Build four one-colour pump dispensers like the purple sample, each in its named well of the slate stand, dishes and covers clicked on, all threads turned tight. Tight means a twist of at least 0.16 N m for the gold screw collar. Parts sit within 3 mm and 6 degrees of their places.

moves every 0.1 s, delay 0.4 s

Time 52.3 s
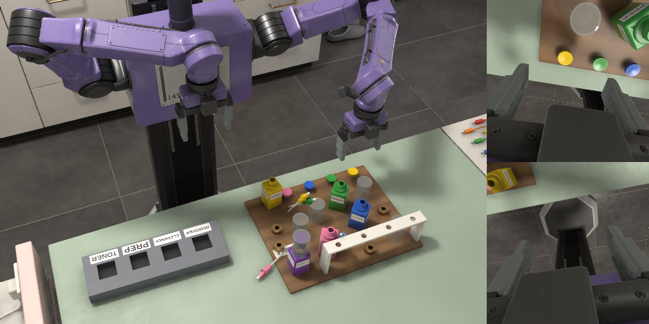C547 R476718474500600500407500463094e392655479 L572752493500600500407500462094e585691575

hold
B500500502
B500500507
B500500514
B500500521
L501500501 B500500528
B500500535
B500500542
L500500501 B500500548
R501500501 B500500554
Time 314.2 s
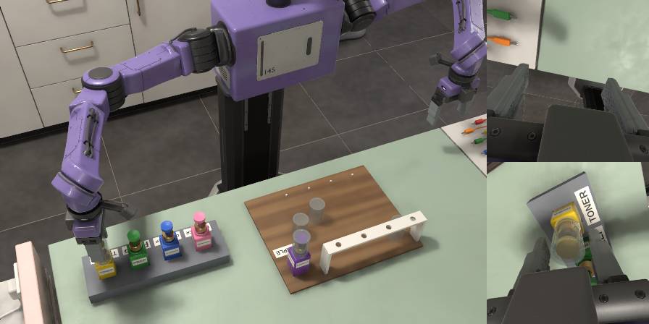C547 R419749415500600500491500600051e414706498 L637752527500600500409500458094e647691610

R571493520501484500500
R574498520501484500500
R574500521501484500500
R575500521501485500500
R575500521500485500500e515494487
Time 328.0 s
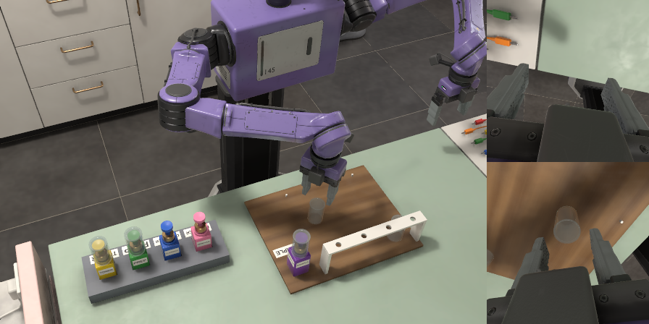C547 R543756458500600500414500551054e461701476 L637753527500600500409500458094e647691610

R500500499
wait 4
R500508500
R500517500
R500524500e500514498
R500526500
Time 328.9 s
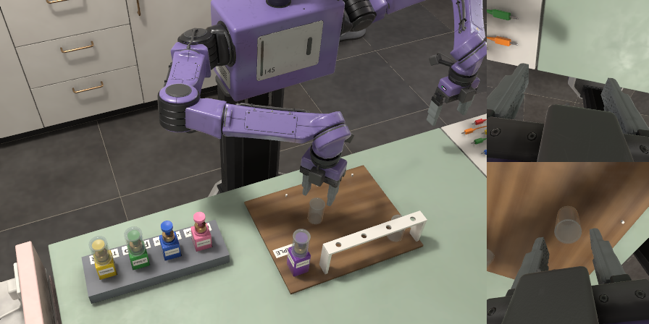C547 R543756458500600500414500551054e461701476 L637753527500600500409500458094e647691610

R500525500
R500522500
R500516500
hold
hold
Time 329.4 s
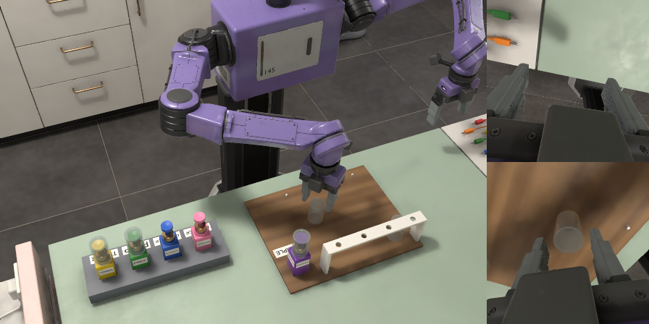C547 R544763458500600500414500551054e462704476 L637753527500600500409500458094e647691610

hold
hold
R500500500500500500460
R500500500500500500460
R500500500500500500460
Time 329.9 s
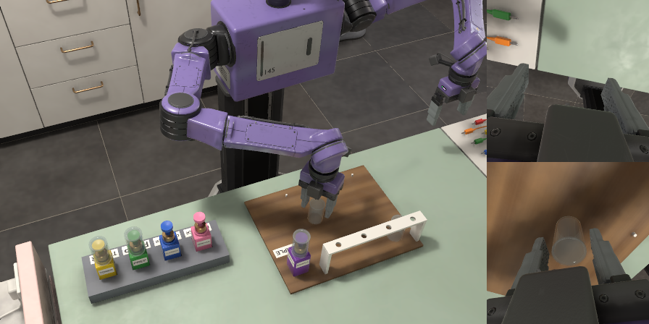C547 R544768458500600500414500551054e462707476 L637753527500600500409500458094e647691610

R500500500500500500490
R500500500500500500490
R500500500500500500490
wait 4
R499490500
R497481499
R491472497e491489502
R482470494e484489503
R468468490e472490505
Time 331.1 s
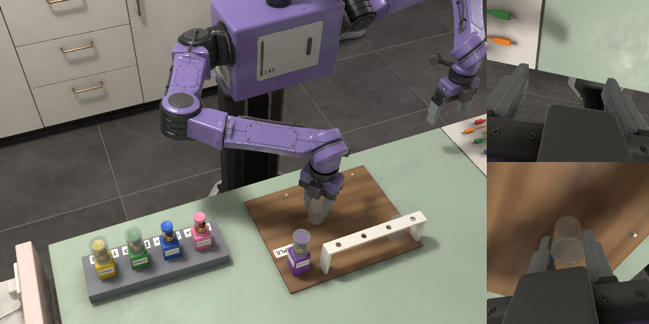C547 R544768458500600500414500551038e462707476 L637753527500600500409500458094e647691610

R454469485e462490508
R444467481501501500500e456490511
R439467480e454491514
R437466479501501501500e455492516
R436467480e459492517
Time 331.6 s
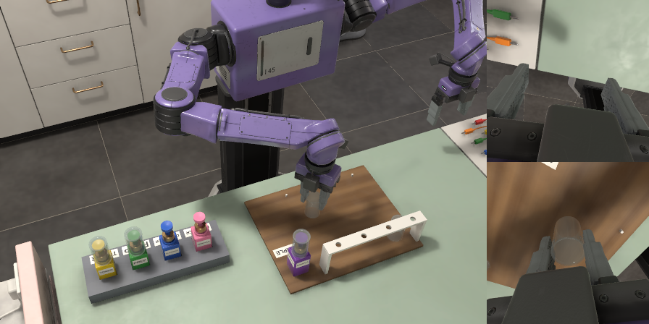C547 R539759456500600499414501551038e458703476 L637753527500600500409500458094e647691610

R436467479500501501500e461495518
R436467479e463497519
R436468479500501501500
R435470479
R434473478
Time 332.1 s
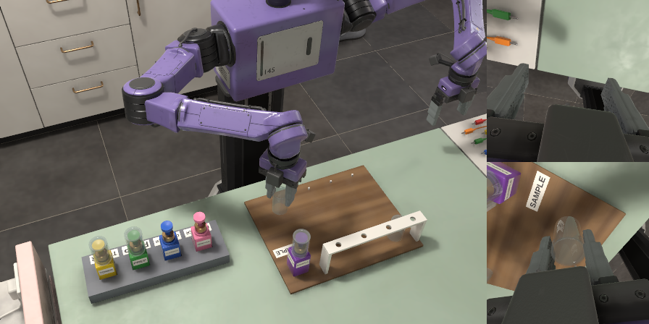C547 R519748449501600500414501551038e440700482 L637752527500600500409500458094e647691610

R433477477500501501500
R431484477e477506516
R430491477
R431499477500501501500
R434505478
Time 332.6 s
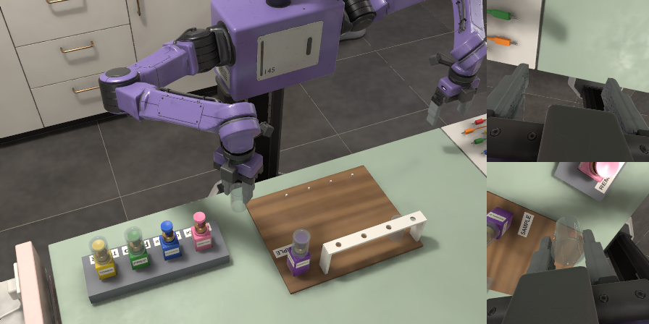C547 R492734440500600500415500552038e427699489 L637752527500600500409500458094e647691610

R444509481
R456511486
R473509491
R486505496
hold
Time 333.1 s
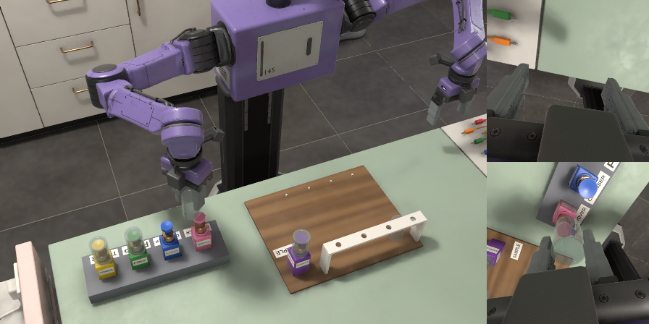C547 R466731431500600500415500553038e418701495 L637752527500600500409500458094e647691610

hold
hold
hold
R499504500
R499507501
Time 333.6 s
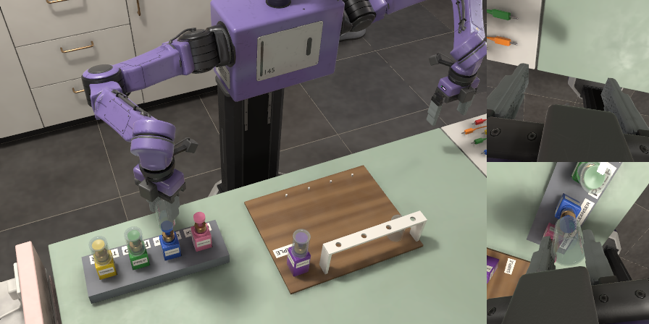C547 R455734428499600500415499553038e415703497 L637752527500600500409500458094e647691610

R499513501
R500516501
R500523500
R500528500
R500529500
R500526500
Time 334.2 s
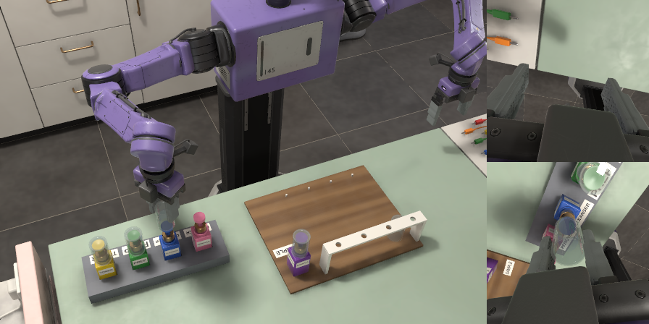C547 R455735428499600500415499553038e415704498 L637753527500600500409500458094e647691610

R500521501
R500516501
R500514500
R500512500
R500511500
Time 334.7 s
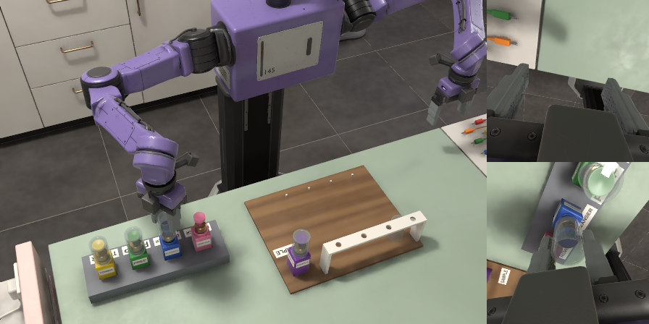C547 R455745428499600500415499553038e414706499 L637752527500600500409500458094e647691610

R500512500
R500512500500500499500
R499510499
R499504499
R499497499
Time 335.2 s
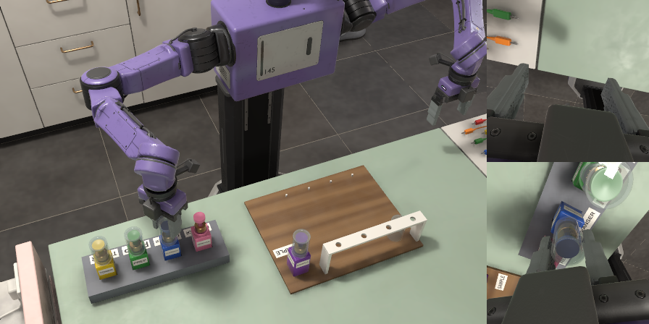C547 R455749428499600500415499553038e413707499 L637752527500600500409500458094e647691610

R500496499
hold
R500496501
hold
R500498501
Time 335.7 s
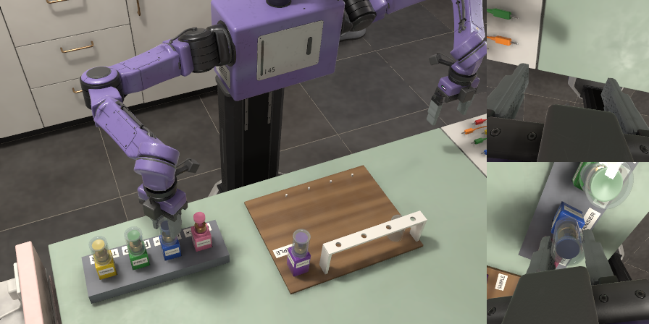C547 R455750428499600499415500553038e413708499 L637753527500600500409500458094e647691610

hold
hold
hold
hold
R500501500
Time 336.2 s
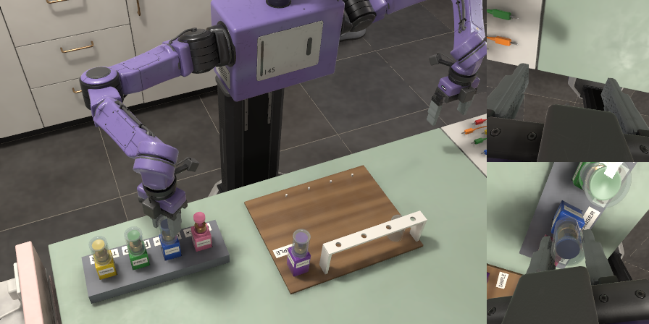C547 R455749428500600499415500553038e413707500 L637752527500600500409500458094e647691610

R500503500
hold
R500502500500500500513
hold
hold
hold
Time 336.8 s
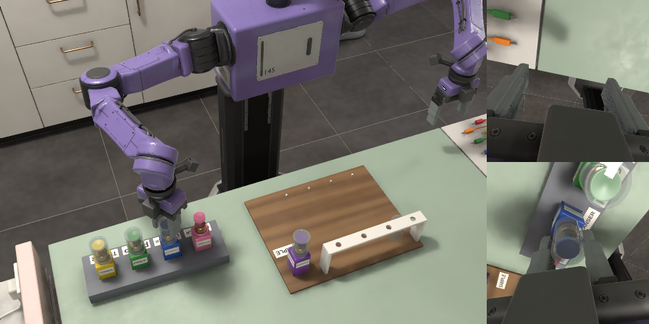C547 R455749428500600499415500553038e413707500 L637752527500600500409500458094e647691610

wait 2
R501488501e501502498
R504476501
R519468503498497500500
R537468506496494499500
R555475509494489498500
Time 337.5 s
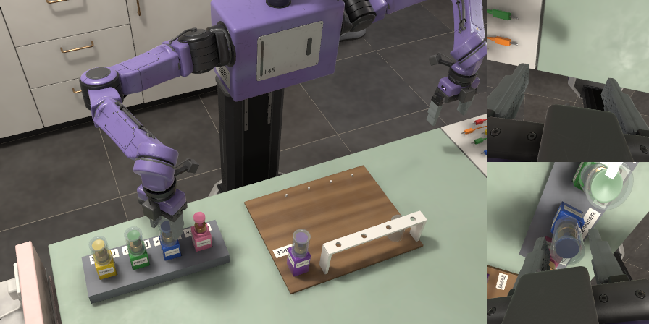C547 R455749428500600499416500553051e413707500 L637752527500600500409500458094e647691610

R565484511492487498496
R571492511491485498500
R573497512490485497500
R574499512490485497500e522496482
R575500512490485498500e526497480
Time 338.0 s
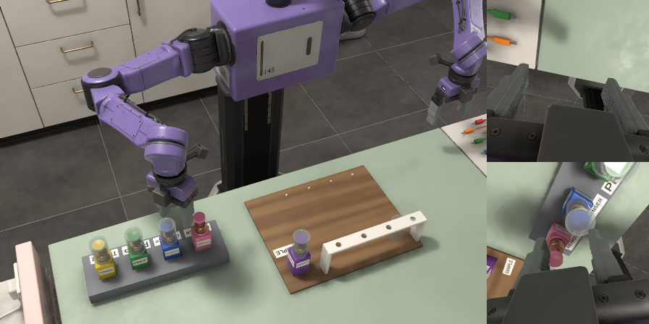C547 R461741429500600497414502551051e415706497 L637752527500600500409500458094e647691610

R575500512490485498500e531496478
R575500512490485499500e534495478
R575499512490486499500e536494479
R575499512490486499500e541494479
R575500512490486499500e544495480
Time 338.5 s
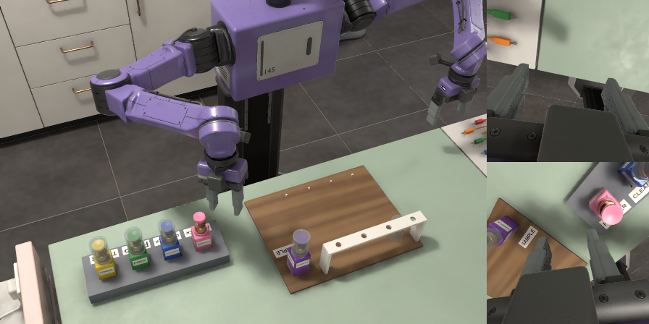C547 R491738434505599484405510530047e423703491 L637752527500600500409500458094e647691610

R575501512490486500500e548496481
R575503512489486500500e551497483
R574506512489486501500e554500485
R573511512489486501500e554502488
R572516512489486501500e555504491
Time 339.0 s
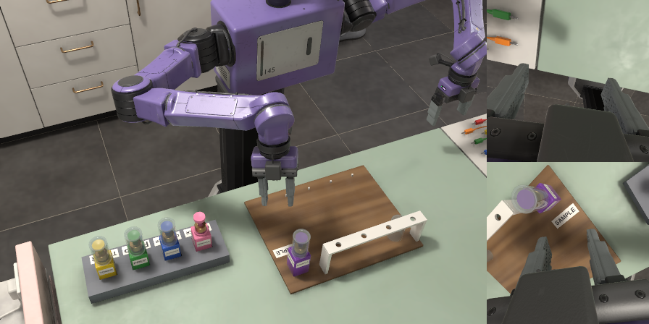C547 R517737438509596474402513512047e437701483 L637753527500600500409500458094e647691610

R571521511488486501500e555507494
R570525511488487501500e555511497
R569528511488487502500e557515500
R567531511488487502500e558518503
R565531510488488503500e555518507
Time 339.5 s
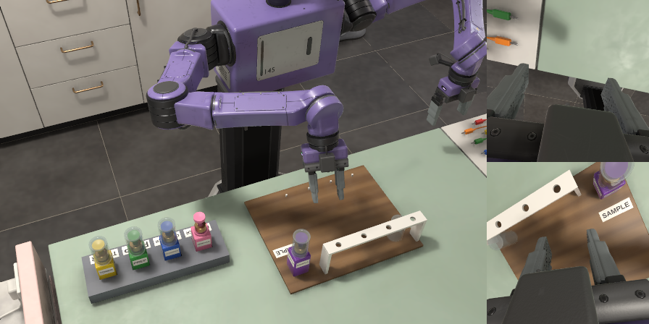C547 R546740443514592463401512492047e458700477 L637752527500600500409500458094e647690610

R560530509489489503500e552518510
R550524508490491502500
R538518506493493501500
R523511503495495500500
hold
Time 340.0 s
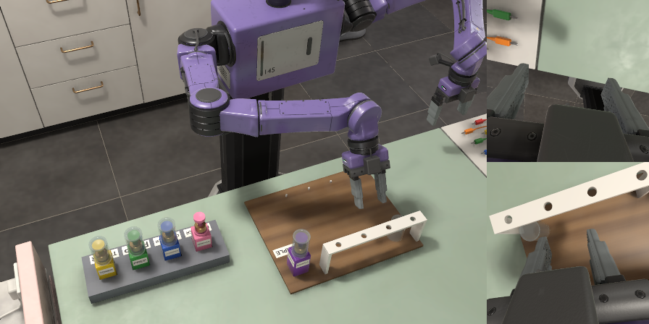C547 R575751447519585452404505472047e481705477 L637752527500600500409500458094e647691610

hold
hold
hold
hold
R502507495
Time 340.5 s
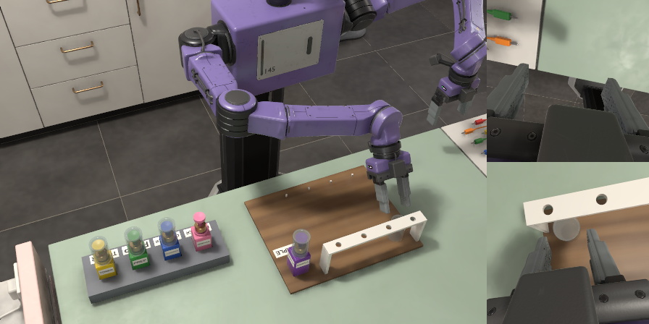C547 R589758450522581446407500463047e493709480 L637753527500600500409500458094e647690610

R503514490
R505519487
R505521485
R505520486e508512502
R505518488e507513503
R504512492
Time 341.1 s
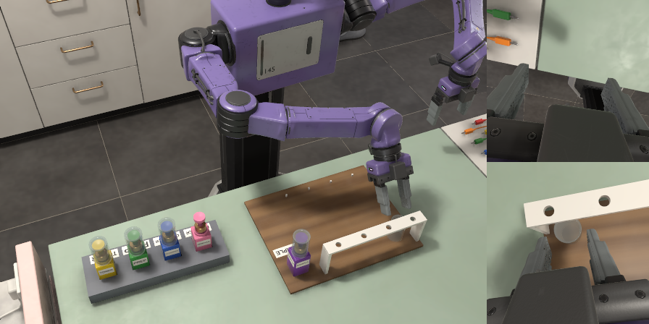C547 R590760449522581446407500462047e494710481 L637752527500600500409500458094e647690610

hold
hold
hold
hold
R499500500500500500460
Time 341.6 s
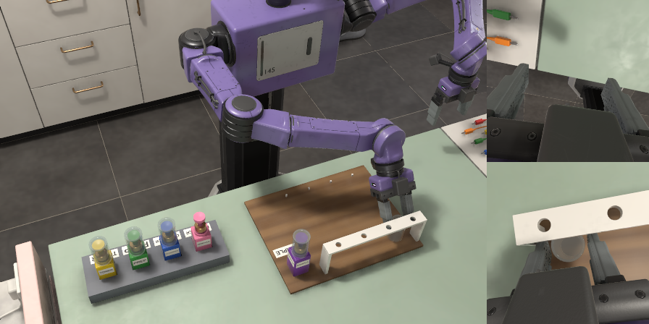C547 R592767444522581446407500462047e497714482 L637753527500600500409500458094e647691610

R499500500500500500460
R500500500500500500462
hold
hold
hold
R496493508
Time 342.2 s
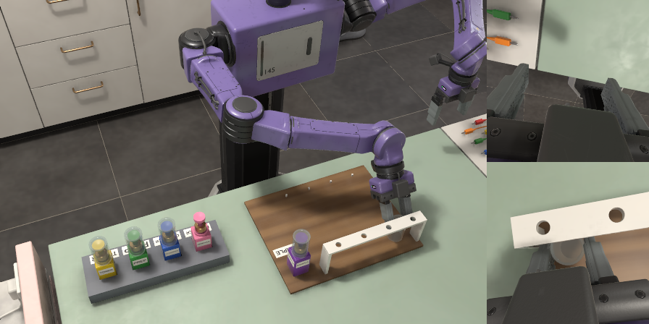C547 R592768443522581446407500462038e497715482 L637753527500600500409500458094e647691610

R492486517
R485476522500501500500
R478470521e478484492
R465466512500503501500e468483490
R452466502501504501500
R440466494501505501500
R435466491501505500500e441479492
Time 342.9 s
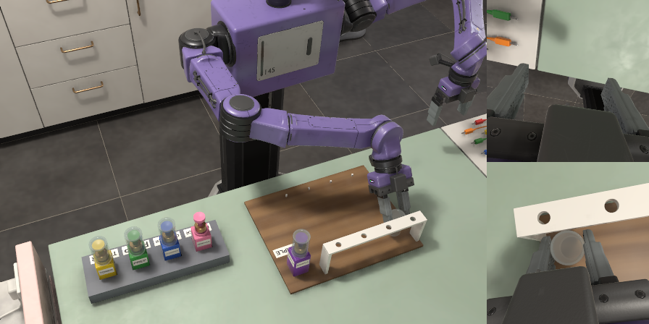C547 R591765446523581446407500462038e495712481 L637753527500600500409500458094e647691610

R432466490501505501500e439484495
R432467490500506501500
R432466490500506501500
R432467489500506501500e440487507
R431468489501506501500e439490511
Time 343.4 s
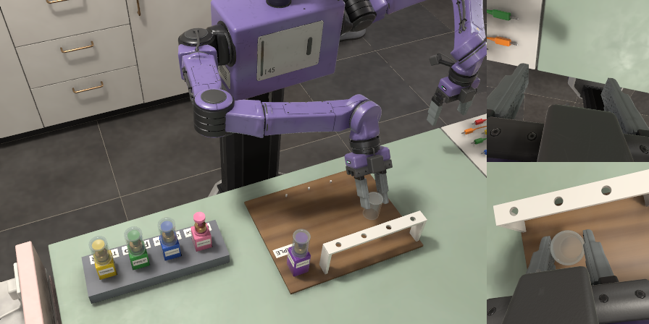C547 R576753449520581445406500466038e478705477 L637753527500600500409500458094e647691610

R430470489501506501500e440495514
R428474489501506501500e440498518
R427478489500506501500e441502521
R426483489500506500500e442506525
R425488489500506500500e442510529
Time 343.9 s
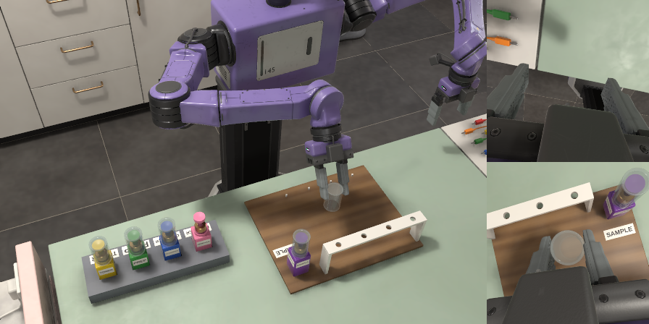C547 R547739444516581444404500473038e455699478 L637753527500600500409500458094e647691610

R424493488500505500500e444513533
R424496488500505501500e448516535
R424499488500506501500
R424501488500506501500
R425504488500506501500
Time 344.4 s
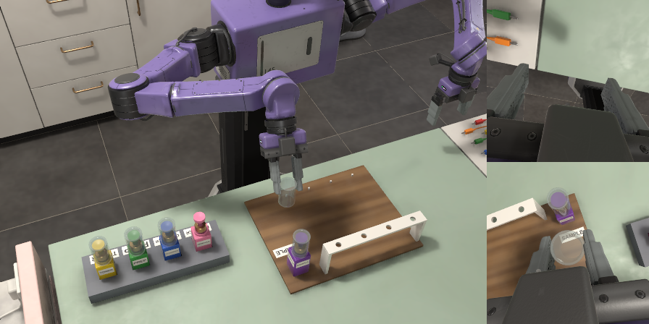C547 R522731440513581443402500479038e431700486 L637752527500600500409500458094e647691610

R429507489500505500500
R440510491500505500500
R453511493
R471508496
hold
